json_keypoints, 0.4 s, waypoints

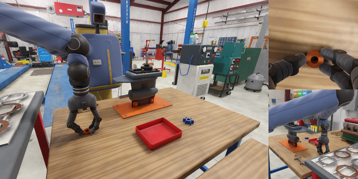R 698 -259 23, -1 0 -100, 0 100 0, 24, tips 0 -24 176, 15 23 178, -15 23 178. Camera 1212 -310 384, -81 48 -33, 50 87 2
{"arm": {"points": [698.6, -258.8, 142.6, 697.6, -281.4, 22.7, 697.7, -237.1, 22.5], "thumb": [0.0, -24.2, 176.4], "index": [15.2, 22.7, 178.1], "middle": [-15.2, 22.5, 178.0]}}

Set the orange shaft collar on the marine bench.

{"arm": {"points": [698.7, -258.8, 142.6, 697.7, -285.8, 22.7, 697.8, -232.7, 22.5], "thumb": [0.0, -29.2, 176.7], "index": [15.2, 28.0, 178.3], "middle": [-15.2, 27.8, 178.2]}}
